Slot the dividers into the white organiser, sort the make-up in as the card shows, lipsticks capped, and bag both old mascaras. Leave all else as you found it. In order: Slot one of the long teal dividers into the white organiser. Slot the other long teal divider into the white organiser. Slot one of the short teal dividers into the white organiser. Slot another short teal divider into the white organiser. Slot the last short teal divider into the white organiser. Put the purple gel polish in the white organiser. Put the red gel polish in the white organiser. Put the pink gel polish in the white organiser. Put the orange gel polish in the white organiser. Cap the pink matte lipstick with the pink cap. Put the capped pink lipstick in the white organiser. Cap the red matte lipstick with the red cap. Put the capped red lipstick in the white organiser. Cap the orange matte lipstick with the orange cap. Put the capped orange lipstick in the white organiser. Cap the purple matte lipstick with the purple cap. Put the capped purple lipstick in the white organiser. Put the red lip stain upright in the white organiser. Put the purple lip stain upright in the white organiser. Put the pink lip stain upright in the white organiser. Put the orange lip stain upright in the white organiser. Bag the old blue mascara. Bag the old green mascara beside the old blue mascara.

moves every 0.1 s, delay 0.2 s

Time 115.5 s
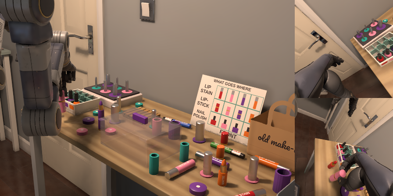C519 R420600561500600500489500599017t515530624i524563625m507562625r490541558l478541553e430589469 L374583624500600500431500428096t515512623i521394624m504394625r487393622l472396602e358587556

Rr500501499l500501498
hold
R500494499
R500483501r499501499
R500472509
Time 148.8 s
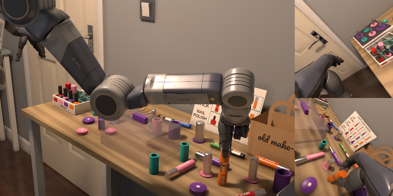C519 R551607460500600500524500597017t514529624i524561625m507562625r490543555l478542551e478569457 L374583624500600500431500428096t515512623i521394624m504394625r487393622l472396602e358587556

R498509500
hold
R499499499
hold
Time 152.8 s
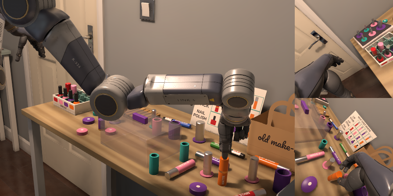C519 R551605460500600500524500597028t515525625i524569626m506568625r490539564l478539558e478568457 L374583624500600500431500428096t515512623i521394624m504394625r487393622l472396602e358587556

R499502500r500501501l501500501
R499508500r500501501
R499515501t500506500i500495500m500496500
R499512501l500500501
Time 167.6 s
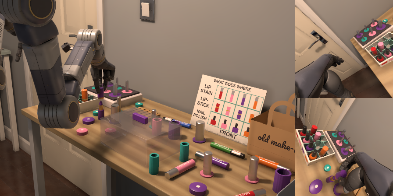C519 R455600570500600500524500597017t515530624i524562625m506564625r490543556l478542551e439587479 L374583624500600500431500428096t515512623i521394624m504394625r487393622l472396602e358587556

R501514497
R501516497
R500516498
R500517499
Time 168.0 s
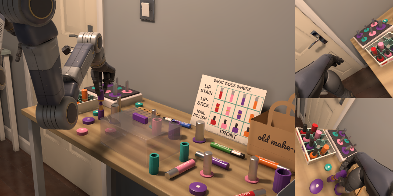C519 R455604570500600500524500597017t515530624i524562625m506563625r490543556l478542551e437588476 L374583624500600500431500428096t515512623i521394624m504394625r487393622l472396602e358587556

R500516499
R500510499
hold
hold
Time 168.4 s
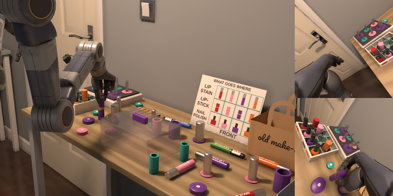C519 R455611570500600500524500597017t515530624i524561625m506563625r490543556l478542551e435588474 L374583624500600500431500428096t515512623i521394624m504394625r487393622l472396602e358587556

Rt500507498m500497498
R500501499t500502500i500499500m500499500
R500500499t500499500i500501500m500501500
R500497499t500498500i500502500m500502500
R501489499t500497500i500504500m500504500
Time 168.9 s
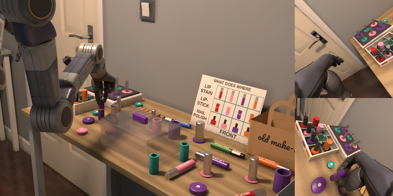C519 R455611570500600500524500597019t515529624i524562626m506564625r490543556l478542551e435588474 L374583624500600500431500428096t515512623i521394624m504394625r487393622l472396602e358587556

R501481499t501502500i500498500m501499500r500497510l501497509
R501484498t501507499i500496499m500496499r500497508l501498507
R500493498t501509499i500494499m500494499r500499504l501499504
R500498499t500504500i500495500m500495500r500500503l500500503
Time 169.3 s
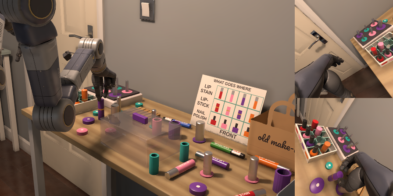C519 R456606570500600500524500597015t515532624i524561625m506563625r490540564l479539557e436588476 L374583624500600500431500428096t515512623i521394624m504394625r487393622l472396602e358587556

Rt500502501
R500501499t500501501i500497501m500496501
Rt500503500i500495500m500495500
R500501499t500505500i500494500m500495500
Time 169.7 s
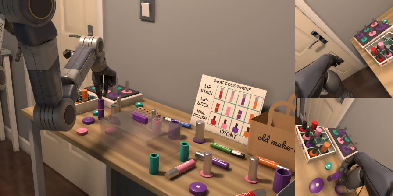C519 R456606570500600500524500597008t515535624i524557626m506559625r490540566l479539560e437588476 L374583624500600500431500428096t515512623i521394624m504394625r487393622l472396602e358587556

Ri500494500m500495500
R500501499t500504500m500495500
R499502499t500504500
R499505499t500504499i499497499m500498499
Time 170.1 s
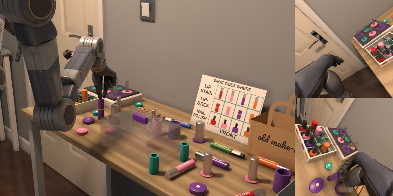C519 R456606570500600500524500597000t515540624i524551626m506553626r490540566l479539560e436588476 L374583624500600500431500428096t515512623i521394624m504394625r487393622l472396602e358587556

R500509499t500510497i498495498m500496498r500500498l500500498
R500512498t501512495i498494497m500495497r500500497l501500497
R500516498t501513495i498494497m499494497
R501517499r500500497l501501497
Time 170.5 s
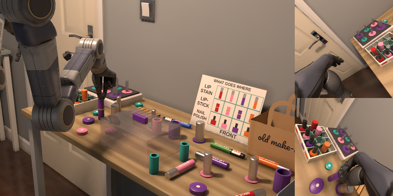C519 R455607570500600501524499597000t515542624i523550625m506550625r490540564l479539558e436588475 L374583623500600500431500428096t515512623i521394624m504394625r487393622l472396602e358587556

R501520499r500500497
Rl500500498
Rr500500497l500500498
R501515498l500500498
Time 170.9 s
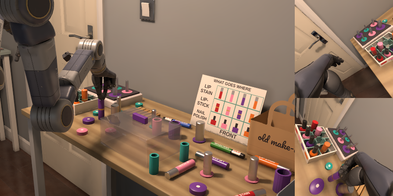C519 R455607570500600502524498597000t515543623i523551625m505550624r490540561l479540555e436588475 L373583623500600500430500428096t515512623i521394624m504394625r487393622l472396602e358587556

R500510498r500501497l500501498
R500504499
R500499499i499494498m500496498l500500498
R500496498t501504498i500500499m501502499r500500501l500500501
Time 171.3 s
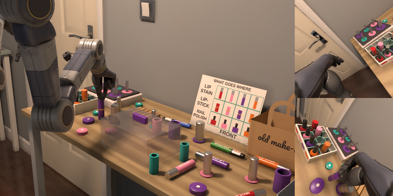C519 R455607570500600500524500597000t515543623i523550625m505550624r490541558l479540553e436588475 L374583624500600500431500428096t515512623i521394624m504394625r487393622l472396602e358587556

R500494498t501491501i501511501m501512501r500500504l501499504
R499494498t500482501i500517500m501518501r500499504l500499504
Rt500482501m500516501r500500507l500499506
R500499499i500511500
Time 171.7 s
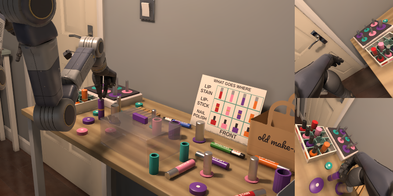C519 R456606570500600500524500597008t515537624i524559626m506560625r490540561l479539555e437588476 L374583624500600500431500428096t515512623i521394624m504394625r487393622l472396602e358587556

Rt500495500i500505500l500500502
R500501499l500500501
R500502499
R500509499
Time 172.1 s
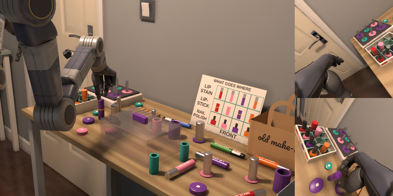C519 R456606570500600500524500597029t515525624i524569625m506569625r490541566l478539559e437588476 L374583624500600500431500428096t515512623i521394624m504394625r487393622l472396602e358587556

R500515500t500505500i500496500m500496500
R500512500i500495500m500495500
R500505499t500505500i500495500
R500502499t500504500i500495500m500495500
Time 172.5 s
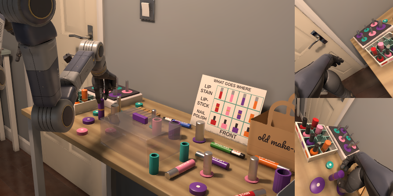C519 R456610570500600500524500597024t515528624i524566625m506566625r490541566l478539560e435588474 L374583624500600500431500428096t515512623i521394624m504394625r487393622l472396602e358587556

Rt500504500i500495500m500496500
Rt500502499i500499499m500500499
Rt501507498i499497499m500499499r500500498l501500498
R500497499t501512496i499496498m500497498r500500497
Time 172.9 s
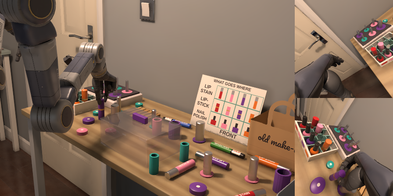C519 R456611570500600500524500597018t515529625i524563626m506562625r490541566l478539560e435588474 L374583624500600500431500428096t515512623i521394624m504394625r487393622l472396602e358587556

R500492499i499494498m500495498l501501497
R499484499t501511497i499493498r500500497
R499479499m500495498r500500497l501500497e510498507
R500478499l500500498
